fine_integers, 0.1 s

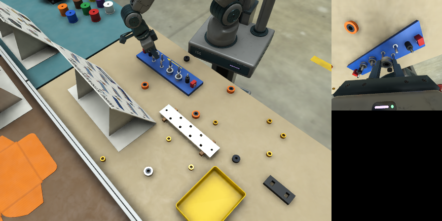R 372 -187 96, -25 24 -94, -68 -73 -1, 32. Base. Camera 1035 323 883, -45 -32 -83, -53 85 -4
37234,-18715,9583,-27584,10874,4890,3241,0,0,0

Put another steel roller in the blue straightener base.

36965,-16613,8476,-27525,10952,4847,2236,-6,-1,-4
